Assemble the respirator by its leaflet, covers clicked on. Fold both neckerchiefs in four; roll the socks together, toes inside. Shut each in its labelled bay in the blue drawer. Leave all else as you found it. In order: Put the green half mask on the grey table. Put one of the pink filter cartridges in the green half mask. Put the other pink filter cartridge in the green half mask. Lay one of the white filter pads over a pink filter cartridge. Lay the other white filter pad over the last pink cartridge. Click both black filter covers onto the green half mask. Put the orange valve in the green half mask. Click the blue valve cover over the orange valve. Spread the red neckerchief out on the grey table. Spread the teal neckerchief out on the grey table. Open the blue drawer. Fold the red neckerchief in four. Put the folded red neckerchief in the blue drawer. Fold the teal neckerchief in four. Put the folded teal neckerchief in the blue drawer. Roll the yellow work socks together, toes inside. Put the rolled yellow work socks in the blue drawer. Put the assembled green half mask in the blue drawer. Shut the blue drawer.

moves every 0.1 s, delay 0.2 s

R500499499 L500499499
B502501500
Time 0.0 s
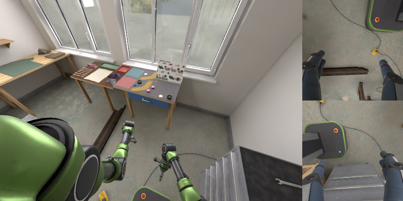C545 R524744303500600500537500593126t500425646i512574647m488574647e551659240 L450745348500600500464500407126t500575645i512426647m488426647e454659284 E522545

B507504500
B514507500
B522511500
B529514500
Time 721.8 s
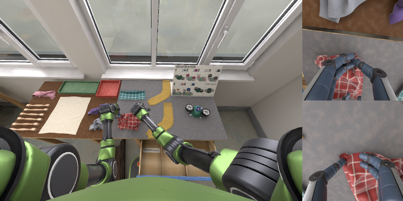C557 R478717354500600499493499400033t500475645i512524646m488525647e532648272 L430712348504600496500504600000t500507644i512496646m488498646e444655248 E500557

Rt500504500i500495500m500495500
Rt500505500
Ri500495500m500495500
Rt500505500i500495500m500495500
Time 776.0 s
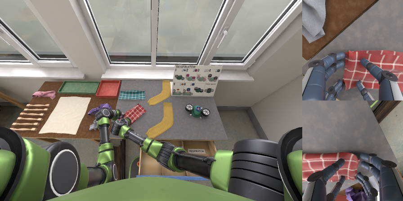C557 R446717326477597512439495421037t500472645i512526646m488527646e522647264 L433717340500600501570499571037t500527645i512473646m488473646e445655245 E500557

R502502501 L502503500499500501500
R503503502m500496500 L503503501
R504503503t500504500i500496500m500496500 L503503502t500496500i500504500m500504500
R504502503t500504500m500496500 L503503502i500504500m500504500
R504503503t500504500i500495500m500496500 L503503502t500497501i500504501
R505503503t500504500m500496500 L503503502t500497501i500504500m500504500
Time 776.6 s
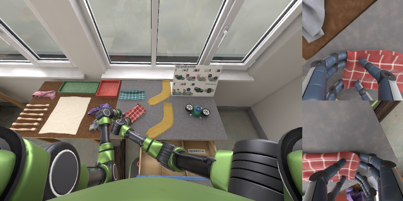C557 R447717327477597511439494421028t500478645i512525646m488521646e523648264 L433717341500600501570500571026t500522645i512479646m488478646e445655245 E500557

R505503503t500504500m500496500 L503503502499500500500t500497501i500505500m500504501
R505503503t500504500i500495500m500496500 L504503502t500496501i500506500m500504501
R505503504t500504500i500499500m500496500 L503503502t500497501i500505500m500504500
R505504504t500504500m500496500 L504503502t500496501i500505500m500506500
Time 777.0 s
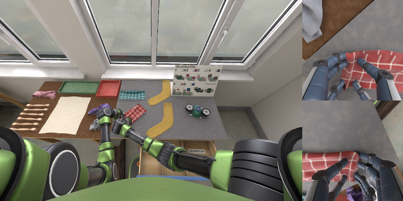C557 R447717328476597511439494421022t500482645i512525647m488517646e523648265 L434717342500600501570500571018t500517645i512483647m488481647e445655246 E500557

R505504503t500504500m500496500 L503503502t500496501i500505500m500506500
R505503502t500504500i500499500m500496500 L503503501t500496501i500505500m500505500
R504503502t500504500i500499500m500496500 L502503500t500496500i500505500m500506500
Rt500504500i500499500m500495500 Lt500495500i500506500m500506500
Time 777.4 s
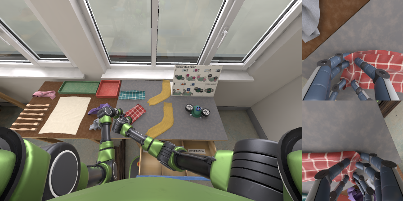C557 R448717329476596511439494421016t500487645i512528647m488513646e523648265 L435717343500600501570500571007t500511645i512488647m488487647e445655247 E500557

R503504501t500504500i500499500m500495500 Lm500506499
Rt500504500i500499500m500495500 L501503499t500501500i500506499m500507499
Rt500504500i500499500m500495500 L501503499t500501500i500507499m500507499
Rt500504500i500499500m500495500 Li500507499m500507499
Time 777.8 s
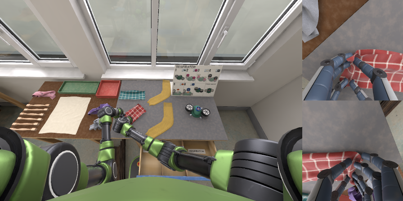C557 R449717330476597511439494421011t500491645i512530647m488508647e524648265 L436717343500600500570500571001t500509646i512492648m488489648e445655247 E500557

R502503499t500504500i500500501m500495500 Li500506499m500508499
Rt500505500m500494499 Lm500508499
Rt500505498i500496500m500495498 Li500504498m500506498
Rt500515492i500487497m500486493 Lt500488495i500511495m500511495
Rt500524485i500479494m500479488 Lt500479489i500518491m500518491
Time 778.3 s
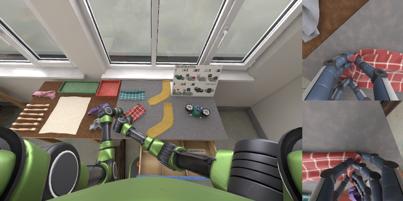C557 R449717330476596511439494421006t500495646i512530647m488505648e524648265 L436717343500600500570500571000t500511646i512496648m488492648e445655247 E500557

Rt500525484i500479494m500477487 Lt500473484i500524487m500523487
hold
Rt500518488m500475487
Rt500517489 Lm500522488
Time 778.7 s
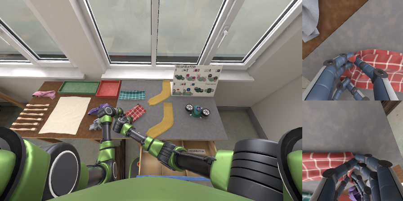C557 R449717330476596512439495421000t500504641i512513642m488506648e524648265 L436717343500600500570500571000t500510645i512496648m488494647e445655247 E500557

hold
Rm500475487
Rt500517489m500475487
hold
R503503498 L501502499
R503501498 L501500499
R503498499i500495498 L501497500
R503496499t500518488 L500494500
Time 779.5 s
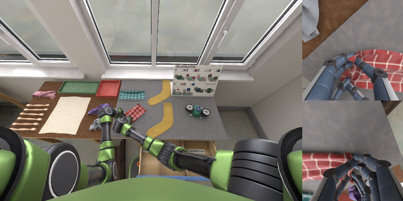C557 R449717330476596512439495421000t500504642i512512642m488504647e524648265 L436717343500600500570500571000t500510645i512496648m488494647e445655247 E500557

R503492499t500515490m500479488 L501491500
R503487500t500510495i500500501m500483492 L501487499
R504484501t500505498i500504502m500488495 L502485500
R504483502 L503483501
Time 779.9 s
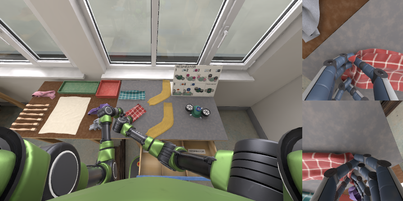C557 R450714329477597511439495421000t500506641i512512643m488502647e525648264 L436714343500600500570500571000t500510645i512496648m488495647e445655246 E500557

R505483503t500509496i500499500m500485493 L504482502
R504484504t500511493i500496499m500483491 L504483502
Rt500513492i500493498m500481490
R502494501t500515490i500492497m500479488
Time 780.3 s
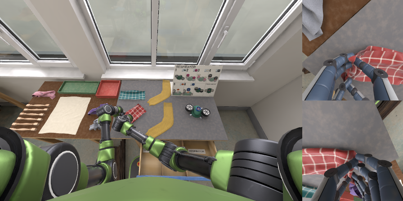C557 R450709331477597511439495421000t500505642i512515644m488503648e526648264 L437710343500600500570500571000t500510645i512496648m488495647e445655247 E500557

Rt500517488i500491496m500477487
R501499499
Rt500514490i500494497m500479488
R501499499t500509495i500499500m500484492
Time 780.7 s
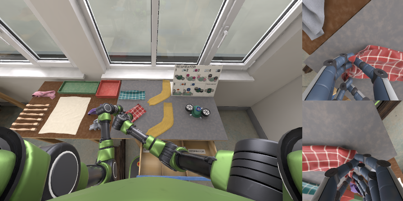C557 R451707331477597511439495421000t500506642i512514644m488503647e526648264 L437708344500600500570500571000t500510645i512496648m488495647e445655247 E500557

Rt500504498i500503501m500488494
Rt500501499i500504501m500491495
R500499498t500486503i500509502m500505499
R499498497t500472504i500515503m500523500
R498498496t500468503i500516502m500529499 L501499499
R498497496t500470502m500525500
R498497496m500514499
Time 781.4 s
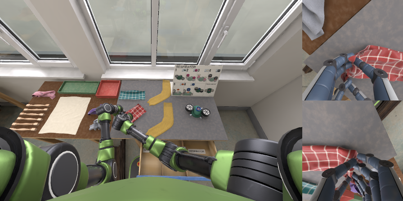C557 R451707331477597511439495421013t500489645i512524646m488513647e526648264 L437708344500600500570500571000t500510645i512496648m488495647e445655247 E500557

R498496495m500506500
R498497495 Lt500476486i500523487m500518490
R498497495
R499497495
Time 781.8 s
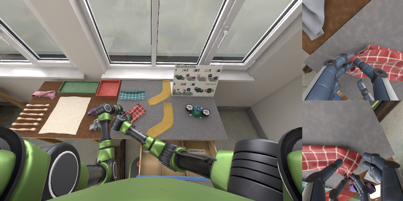C557 R450706329477597512439495421049t500466646i512533646m488532647e525648263 L437708344500600500570500571000t500508644i512496648m488498646e445655247 E500557

R499497496
R499498497
hold
R500499498
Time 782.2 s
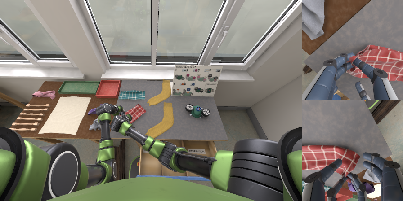C557 R449705328477597511439495421050t500466646i512533646m488532647e525648263 L437708344500600500570500571000t500508644i512496648m488498646e445655247 E500557

hold
hold
R501499499
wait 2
Rt500505500i500495500m500495500 L499501499
R501500499 L498503499
Rt500505500m500495500 L496504498
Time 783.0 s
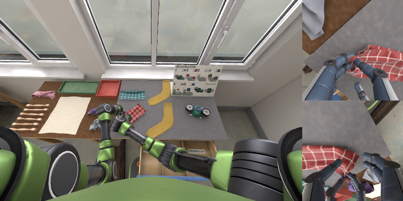C557 R449705328477597511439495421050t500466646i512533646m488532647e525648263 L437708344500600500570500571000t500508644i512496648m488498646e445655247 E500557

R501501499t500505500i500495500m500495500 L495505498
R501501499t500505500m500495500 L494507498
R502501498t500502500i500499500m500499500 L494508498
R502501498t500507498i500495499m500495499 L495508498
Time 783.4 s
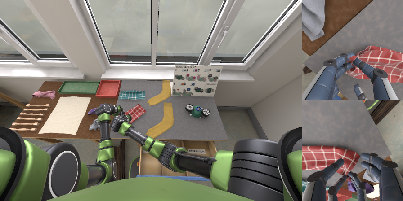C557 R449706328477597511439495421037t500472646i512527646m488526647e525648263 L435709343500600500570500571000t500508644i512496648m488498646e445655247 E500557

R502501498t500502500i500498500m500499500 L495507498
R501501499t500506498i500496499m500495499 L496507499
R501502499t500498501i500500501m500500501 L496508499
L497507499
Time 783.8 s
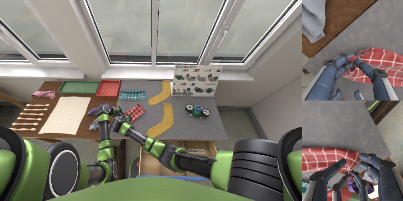C557 R449706328477597511439495421029t500477645i512523646m488523646e525649263 L433712343500600500570500571000t500508644i512496648m488498646e445655247 E500557

R501501499t500497501m500502500 L498506499
Rm500501500 L499505499
L500504499
hold
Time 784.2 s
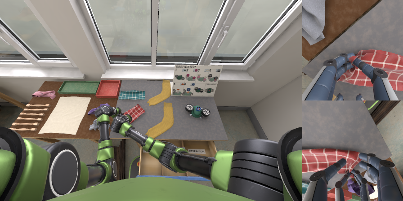C557 R449707328477597511439495421030t500476645i512523647m488523647e525649263 L432715343500600500570500571000t500508644i512496648m488498646e444655248 E500557

hold
hold
R499501500499501500500t500503500i500497500m500497500 L500499499498499498500
R497502500498503499500t500506499i500495499m500495499 L500499500495498495500
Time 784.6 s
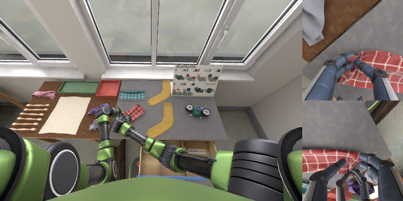C557 R449707327477597511439495421031t500476645i512523647m488523647e525649263 L432716343500600500570500571000t500508644i512496648m488498646e444655248 E500557

R494504502497505498500t500503500i500497500m500497500 L500499500492497491500
R492506503497506498500t500506498i500494498m500494498 L499499500490496488500
R490507503497506498500t500499500i500501500m500501500 L499498500488495486500
R490507503496506498500i500501500m500501500 L499498500488495486500
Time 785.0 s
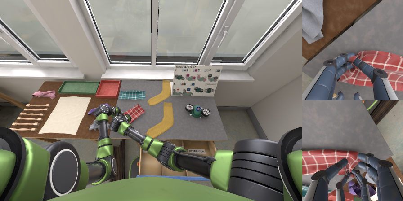C557 R447708328479597510436494424022t500480645i512519646m488519646e521647265 L432716343508599492568500573000t500508644i512496648m488498646e443655253 E500557

R492505502497506498500t500497501 L500498500490496489500
R495503501 L500498500492498492500
R498505500499503499500
R500508499
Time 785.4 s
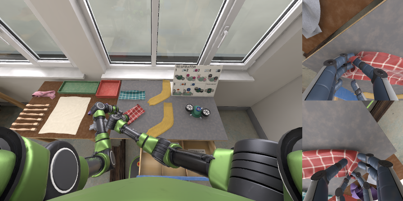C557 R444711329482598508430493429024t500479645i512520646m488520646e516643268 L432716343524595480564500577000t500508644i512496648m488498645e440654260 E500557

R500509499
R501509499
R501508500
R501506500
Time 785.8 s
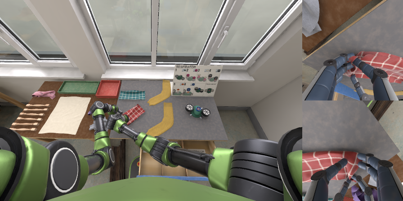C557 R444714329482598507429493430024t500479645i512520646m488520646e515642269 L432715343524595479564500577000t500508644i512496648m488498645e439654261 E500557

hold
R501501499
hold
hold
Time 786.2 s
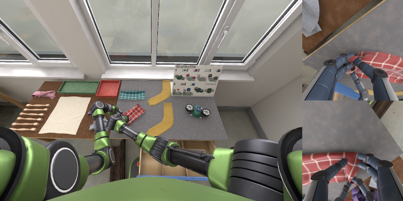C557 R444716329482598507429493429024t500479645i512520646m488520646e514642269 L432715343524595479564500577000t500508644i512496648m488498645e439654261 E500557

hold
R501500499
R500501499
R500502499
R500502500
R500503500
R501503500
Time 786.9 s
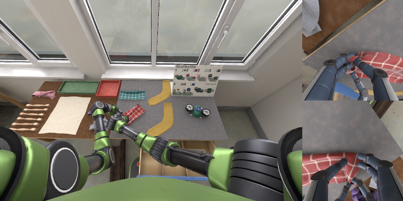C557 R444716329482598507429493429024t500479645i512520646m488520646e514642269 L432715343524595479564500577000t500508644i512496648m488498645e439654261 E500557

R501503499
hold
Rt500499501
hold
hold
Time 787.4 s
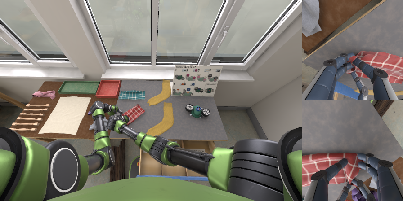C557 R444717330483598508429493430023t500480645i512520646m488520646e513642270 L432715343524595479564500577000t500508644i512496648m488498645e439654261 E500557

Rt500498501
Rt500503501i500496501m500496501
hold
Rt500504500i500495500m500495500
Rt500505500i500494500m500494500
Rt500505500i500494500m500494500
R501502498i500494500m500495500
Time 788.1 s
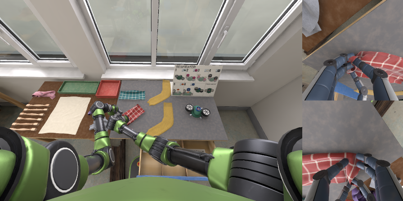C557 R443717330483598508429493429015t500483645i512515647m488515647e513642270 L432715343524595479564500577000t500508644i512496648m488498645e439654261 E500557

Rt500504500i500494499m500494499
Rt500505500i500494499m500494499
Rt500505500i500494500m500495500
Rt500505500i500494500m500495500
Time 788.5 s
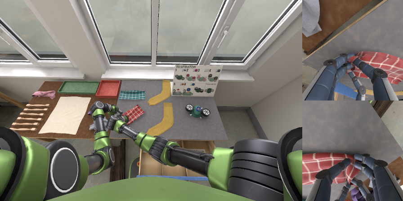C557 R443717330482598507429492430005t500488645i512511647m488508646e513642270 L432715343524595479564500577000t500508644i512496648m488498645e439654261 E500557

R502503499t500505500i500494500m500495500
Rt500505500i500493499m500495500
Rt500506500i500493499m500495500
R503503499t500507499i500493499
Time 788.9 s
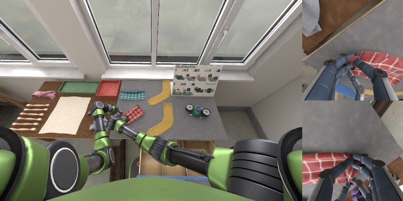C557 R443716330482598507430492429000t500492646i512509648m488504647e513641270 L432715343524595479564500577000t500508644i512496648m488498645e439654261 E500557

R503503499t500502499i500493499
Rt500509496i500493497m500491496
Rt500519490i500485493m500484492
Rt500527483i500479488m500477487
Rt500528482i500478488m500476486
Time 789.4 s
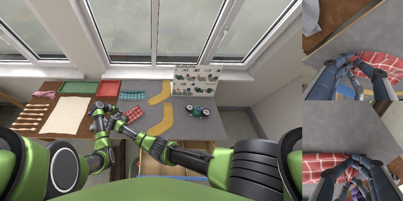C557 R443716330482598507429492430000t500494646i512506647m488504648e513642270 L432715343524595479564500577000t500508644i512496648m488498645e439654261 E500557

hold
hold
hold
hold
R502503499
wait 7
R503502499
hold
hold
hold
R502501499501499499500 L501498499500499499500
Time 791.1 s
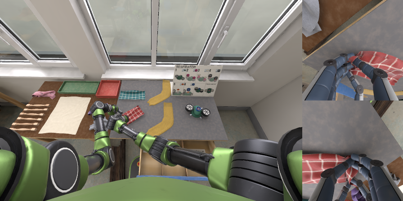C557 R443717330482598507429492430000t500496646i512505646m488503648e513642270 L432715343524595479564500577000t500508644i512496648m488498645e439654261 E500557

R502500499502499498500 L501496500
R502497498502499498500 L501493500501499500500
R502493498502498498500 L502491501
R502489498502498499500 L502489501502500502500
R503486498502498500500t500522488i500483492m500481490 L502486501502500502500
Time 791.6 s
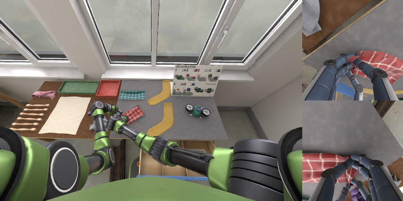C557 R444716330484598509430495429000t500496646i512505646m488503648e513642269 L432714343525595480564500577000t500508644i512496648m488498645e439654261 E500557

R503484498501497500500t500516492i500488495m500485493 L502484501502500503500
R503482498501497501500t500514493i500490495m500487494 L503482501502500503500
R503481499501497501500 L503481502502500503500
R503481499501497501500t500515492i500489495m500486493 L502481502502500503500
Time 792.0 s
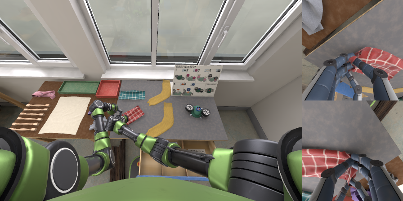C557 R444711329484598510432496427000t500495646i512505647m488503648e516643268 L433710344523596482564500577000t500508644i512496648m488498645e440654259 E500557

R503482499501497501500t500518491i500486494m500484492 L502481502502500502500
R502484498t500520489i500485493m500482491 L502483502502500502500
R502487498500498500500t500523487i500483491m500480489 L502485501502500502500
R502490498500498500500t500525485i500481490m500478488 L502488501
